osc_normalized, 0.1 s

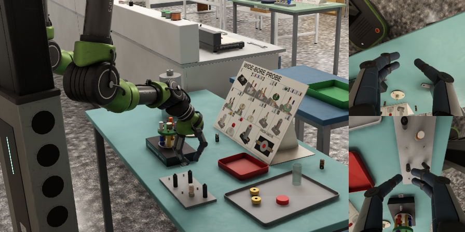R 321 -169 857, 0 0 -100, -97 24 1, 18, tips 0 -18 146, 12 17 146, -12 17 146. L 372 391 886, 0 0 -100, 64 77 0, 30, tips 0 24 145, 12 -23 146, -12 -22 146. Base. Camera -549 -1254 1511, 56 75 -34, 79 -61 -5

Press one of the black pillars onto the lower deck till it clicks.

[0.002, 0.000, -0.001, 0.000, 0.000, 0.000, 0.72, 0.000, 0.000, 0.000, 0.000, 0.000, 0.000, 0.000, 0.000, 0.000, 0.000, 0.000, 0.000, 0.000, 0.000, 0.000, 0.53, 0.000, 0.000, 0.000, 0.000, 0.000, 0.000, 0.000, 0.000, 0.000, 0.000, 0.000, 0.000]
